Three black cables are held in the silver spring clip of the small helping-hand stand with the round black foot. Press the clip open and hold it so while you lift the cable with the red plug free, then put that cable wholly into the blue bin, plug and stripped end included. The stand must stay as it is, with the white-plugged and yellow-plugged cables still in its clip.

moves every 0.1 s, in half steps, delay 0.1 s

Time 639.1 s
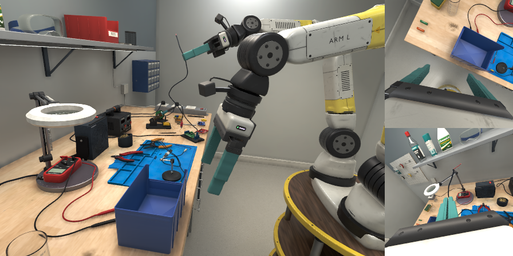C519 R493506448415542469473517595002e639483477 L515566353473596500493498600110e620485365

R482498380493486499500 L533490399497492500500
R482498380496486499500 L533488402497492500500
R483502382496484499500 L532488409496494499500
R483510384493484499500 L528490419496496499500
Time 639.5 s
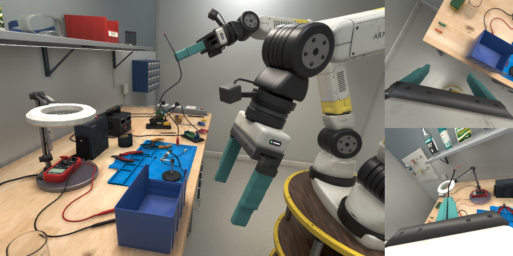C519 R487506418420542457463521590002e625486472 L522563328474596496487501599110e622485361

R484532396493488496500 L520494442499496499500
R488554411496496490500 L515496464
R492574439497508483500 L510496484
R496590466498516479500
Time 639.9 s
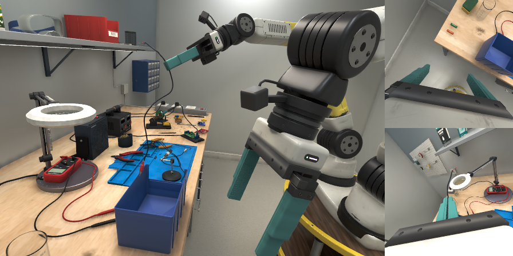C519 R484513398425544450458526587002e616489466 L526562317475597495485502599110e622486359

R501602487500520477500
R504602498501520479500
R504594501501518482500
R503582503500514483500
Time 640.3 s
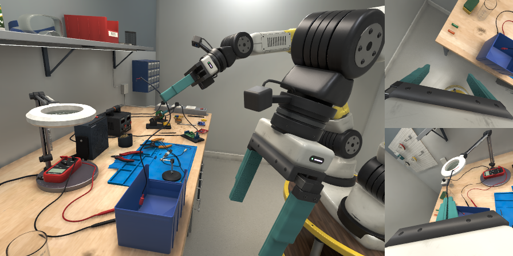C519 R483537393427557461477533591002e613491455 L526562316475597495485502599110e622486359

R504558504501510487500
R504536504501506493500
R504512501500504497500
R503502503
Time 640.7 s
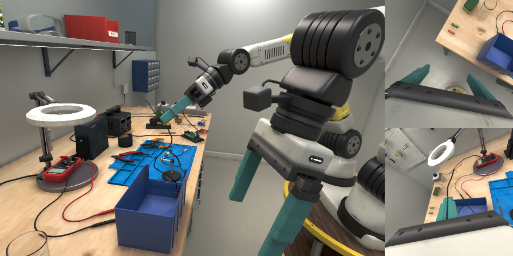C519 R483549393430562466486534593002e611492451 L526562317475597494485502599110e622486359

hold
hold
hold
hold
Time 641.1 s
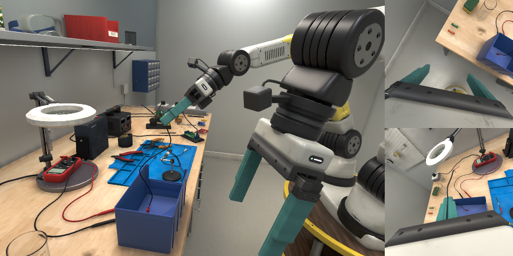C519 R483549393430563467486534593002e611492451 L526562317475597495485502599110e622486359

R503498503 L503498503
R503498506 L503498506
hold
hold
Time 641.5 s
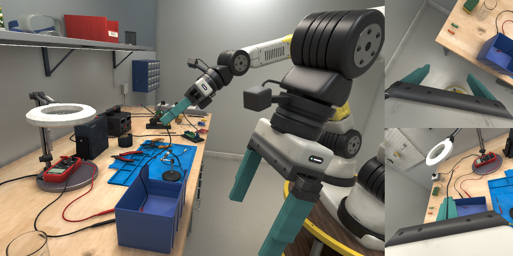C519 R483549394430563467486534593002e611492451 L526562317475597495485502599110e622486359

hold
hold
hold
hold
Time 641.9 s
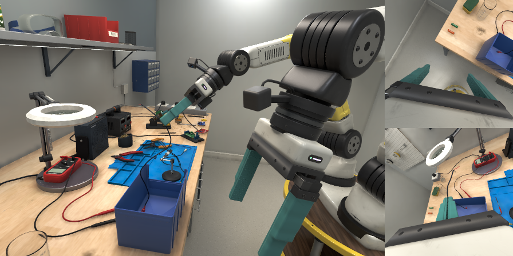C519 R483549394430563466486534593002e611492451 L526562317475597495485502599110e622486359

hold
hold
hold
hold
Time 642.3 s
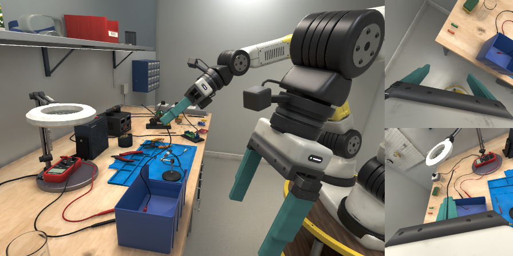C519 R483549394430563466486534593002e611492452 L526562317475597495485502599110e622486359

hold
hold
hold
hold
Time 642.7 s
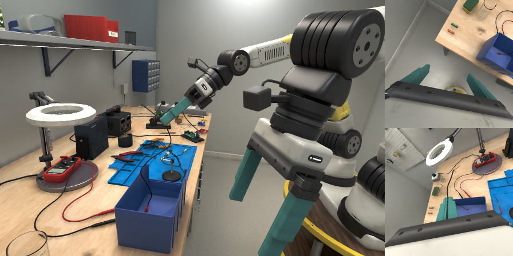C519 R483549394430563466486534593002e611492452 L526562317475597495485502599110e622486359

hold
hold
hold
hold
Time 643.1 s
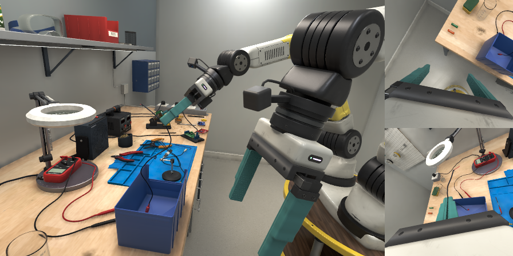C519 R483549394430563466486534593002e611492452 L526562317475597495485502599110e622486359

hold
hold
hold
R503508497500504494500
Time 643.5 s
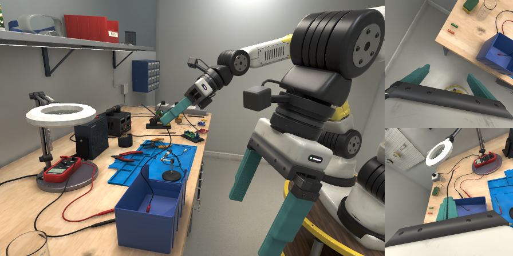C519 R483549394430563466486534593002e611492452 L526562317475597495485502599110e622486359

R503522491500508489500
R503538486500516483500
R502550483500522477500
R504556479499524475500
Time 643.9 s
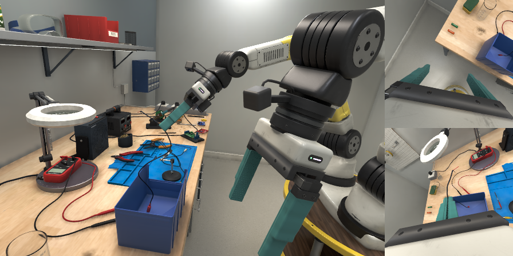C519 R483554392433568471495536593002e609494447 L526562317475597494485502599110e622486359

R504558479498524473500
R505558480498524473500
R505558480499524475500
R505558477499524475500
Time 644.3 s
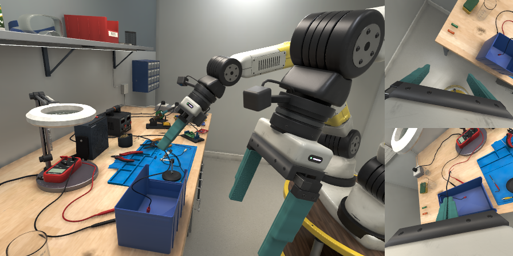C519 R483568386445582483523535591002e600503433 L526562317475597494485502599110e622485359

R505558477498524473500
R505556480497524475500
R505554483497524475500
R505554486499524475500
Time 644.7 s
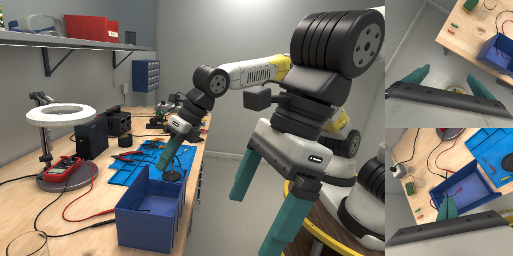C519 R484580382458590489543530585002e593513426 L526562317475597494485502599110e622485359

R507554487500522477500
R505554489500512483500
R503552491500504492500
R503554494501502496500
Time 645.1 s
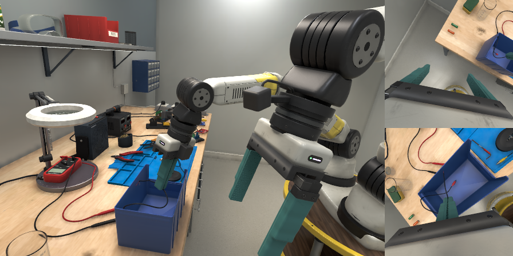C519 R484592378473596494559521578002e583529420 L526562317475597494485502599110e623485359

R504554498503500497500
R503556500501500496500
R503552503501500496500
R503542503501500496500
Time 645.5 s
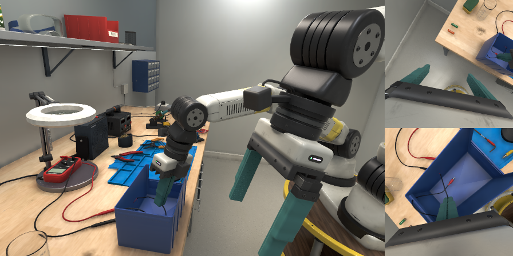C519 R484606377477597496561518577002e580536418 L526562317475597495485502599110e623485359

R503526503
R503514503
hold
hold
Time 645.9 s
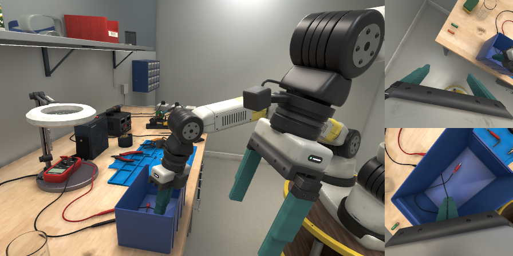C519 R484612377478598496561516578002e579538417 L526562317475597495485502599110e623485359

hold
hold
hold
hold
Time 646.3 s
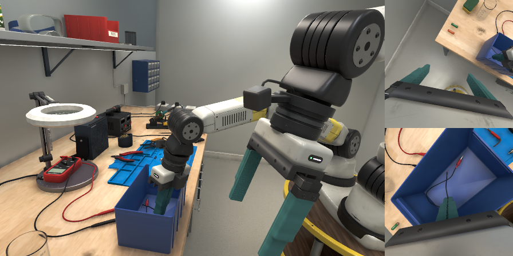C519 R484612377478598496561516578002e579538417 L526562317475597495485502599110e623485359

hold
R504498501500500500522
hold
hold
R503498503
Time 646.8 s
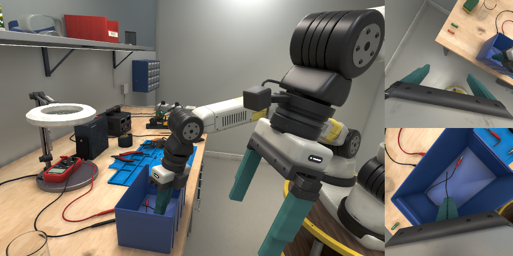C519 R484612377478598496561516578002e579538417 L526562317475597495485502599110e623485359

hold
hold
R503496503
R506488503
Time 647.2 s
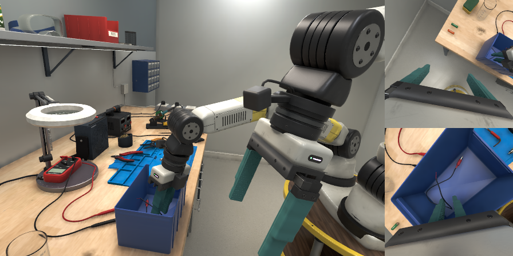C519 R484611377478598496561516578024e579538417 L526562317475597495485502599110e623485359

R506476503
R509454503
R510434504
R513422504
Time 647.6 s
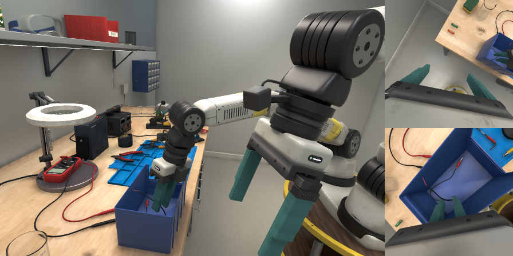C519 R485604377478598496561517578024e580537418 L526562317475597495485502599110e623485359

R516420504500500500540
R528420508500500500540
R543422513501500499540
R558426517500500500540
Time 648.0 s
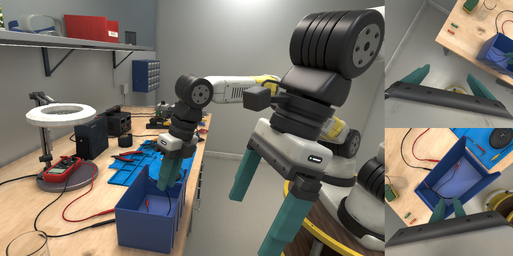C519 R490585379478598497561516578024e584527420 L526562317475597495485502599110e623485359

R571434518500500500540
R573440520500500500540
R565450518501500499540
R547464515501500499540
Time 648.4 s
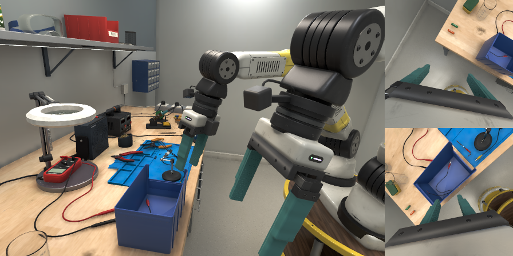C519 R503573382478597496561517578061e596511424 L526562317475597495485502599110e622485359

R529476511500500500540
R516488507500500500540
R509496503500500500540
R504498501500500500534
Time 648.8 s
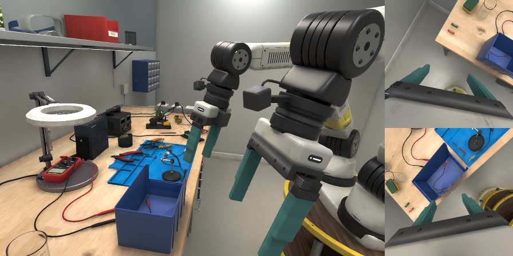C519 R509569383478597497561516578087e602504426 L526562317475597495485502599110e622486359

R501498501
hold
hold
hold
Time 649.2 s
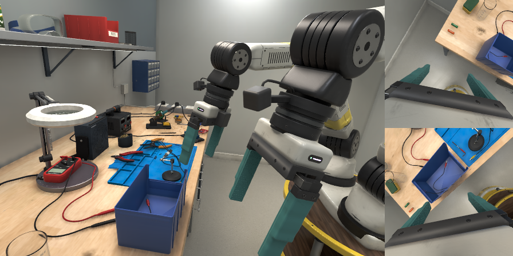C519 R508569383478598497561516578110e602504426 L526562317475597495485502599110e622485359

hold
hold
hold
hold
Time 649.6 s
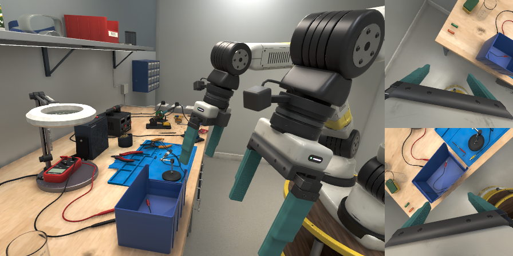C519 R508569383478598497561516578110e602504426 L526562317475597495485502599110e622485359

hold
hold
hold
hold
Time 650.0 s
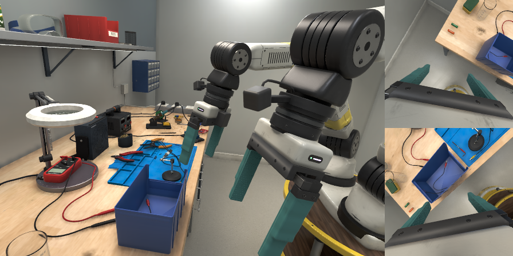C519 R508569383478598497561516578110e602504426 L526562317475597495485502599110e622485359

done
